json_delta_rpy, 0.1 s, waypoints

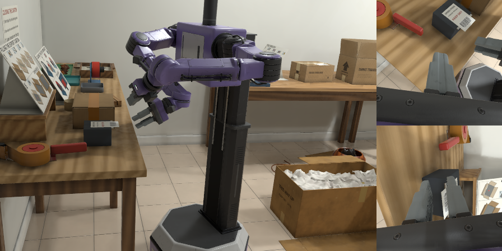R 429 118 108, 90 -7 -43, 43 -3 90, 25. L 518 287 247, 23 -73 -64, -95 -31 0, 0. Base. Camera 973 1484 589, -47 -82 -31, -88 48 6

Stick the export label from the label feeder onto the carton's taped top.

{"right": {"position": {"x": -0.5, "y": 0.9, "z": 0.2}, "rotation": {"roll": 0.3, "pitch": -0.2, "yaw": -0.3}}, "left": {"position": {"x": -0.7, "y": 1.2, "z": 0.0}, "rotation": {"roll": 0.0, "pitch": 0.0, "yaw": 0.7}}, "base": {"forward": -19.4, "left": 1.1, "turn_left": -6.7}}
